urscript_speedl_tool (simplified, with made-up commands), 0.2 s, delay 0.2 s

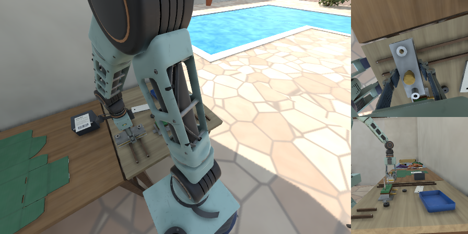R -239 552 326, 0 100 -1, -53 1 85, 57. Camera 626, 0 77 64, 100 0 0

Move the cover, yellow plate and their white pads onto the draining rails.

speedl(in_tool([-0.002, 0.000, 0.064, 0.00, 0.00, 0.00]), a=5)
rq_move(160)
